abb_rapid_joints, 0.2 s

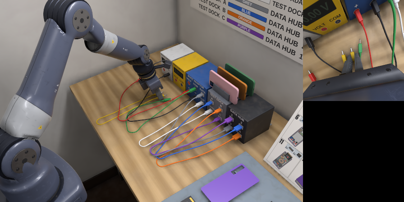R joints -5 55 76 -16 36 45, 630 10 19, 25 -14 -96, -47 -88 1, 10. Torso joints 488. Camera -18 -600 771, 53 54 -66, 65 -75 -9
MoveAbsJ [-4.6,54.9,76.3,-16.2,35.7,44.7], vmax, fine, tool0;
g_MoveTo 9.9;
Set_torso [488.1];

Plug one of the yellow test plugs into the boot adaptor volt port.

MoveAbsJ [-3.8,51.7,75.7,-14.5,39.2,41.4], vmax, fine, tool0;
g_MoveTo 0.0;
